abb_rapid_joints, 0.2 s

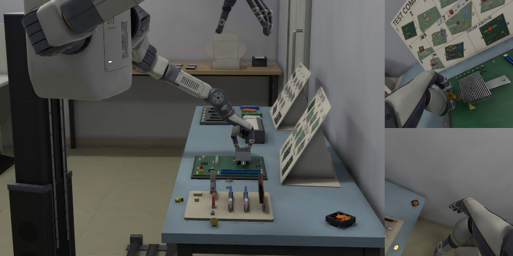R joints 112 18 -78 112 -100 102 -89, 451 17 1336, 0 0 -100, 100 0 0, 96, tips 15 -12 123, 21 106 124, 4 106 125, -13 107 122, -28 104 102. L joints -38 60 18 70 82 -24 -11, 312 712 849, 0 0 -100, -90 -43 0, 13, tips 15 -30 124, 24 -60 125, 6 -57 125, -10 -43 56, -22 -42 51. Torso joints 845. Base. Camera 749 -1410 1431, -28 93 -23, 96 29 0
T_ROB_R: MoveAbsJ [112.3,18.1,-78.1,111.8,-100.5,101.8,-88.8], vmax, fine, tool0;
T_ROB_R: g_MoveTo 96.0;
T_ROB_R: Set_thumb [14.9,-12.0,123.1];
T_ROB_R: Set_index [21.1,105.6,124.2];
T_ROB_R: Set_middle [3.9,106.3,125.3];
T_ROB_R: Set_ring [-12.6,106.7,121.6];
T_ROB_R: Set_little [-28.1,104.4,102.2];
T_ROB_L: MoveAbsJ [-38.4,60.1,18.4,69.9,81.7,-24.1,-11.3], vmax, fine, tool0;
T_ROB_L: g_MoveTo 13.3;
T_ROB_L: Set_thumb [15.1,-30.0,124.3];
T_ROB_L: Set_index [23.7,-59.7,125.3];
T_ROB_L: Set_middle [5.9,-57.0,125.3];
T_ROB_L: Set_ring [-10.4,-43.0,56.1];
T_ROB_L: Set_little [-22.0,-41.9,51.1];
Set_torso [844.8];
Set_base [0.0,0.0,0.0];

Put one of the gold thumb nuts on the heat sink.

T_ROB_R: MoveAbsJ [112.3,18.0,-78.1,111.7,-100.5,101.8,-88.8], vmax, fine, tool0;
T_ROB_L: MoveAbsJ [-38.0,60.0,18.1,69.6,81.9,-24.1,-11.6], vmax, fine, tool0;
T_ROB_L: g_MoveTo 0.0;
T_ROB_L: Set_thumb [15.1,-37.3,122.1];
T_ROB_L: Set_index [22.8,-54.8,123.8];
T_ROB_L: Set_middle [6.2,-53.9,123.8];
T_ROB_L: Set_ring [-10.8,-42.6,55.6];
T_ROB_L: Set_little [-21.4,-41.3,51.8];
Set_base [0.0,-0.1,0.0];
